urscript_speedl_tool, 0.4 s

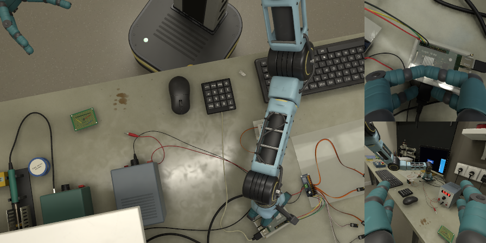R -296 707 297, 84 7 -54, -53 -15 -84, 112, tips 19 -66 131, 19 66 131, -19 66 131, -19 -66 131. L 247 996 -128, 33 88 -33, -67 -3 -74, 0, tips 19 4 107, 19 -5 108, -19 -17 109, -19 15 108. Camera 1003, 0 99 12, 100 0 0

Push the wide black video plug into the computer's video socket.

speedl(in_tool([0.000, -0.001, -0.002, 0.00, 0.00, 0.00]), a=5) # right
rq_move(0) # right
set_thumb([0.000, 0.000, 0.000]) # right
set_index([0.000, 0.000, 0.000]) # right
set_middle([0.000, 0.000, 0.000]) # right
set_ring([0.000, 0.000, 0.000]) # right
speedl(in_tool([-0.009, 0.000, 0.017, 0.00, 0.00, 0.00]), a=5) # left
rq_move(255) # left
set_thumb([0.000, 0.000, 0.000]) # left
set_index([0.000, 0.002, -0.001]) # left
set_middle([0.000, 0.000, 0.000]) # left
set_ring([0.000, 0.000, 0.000]) # left
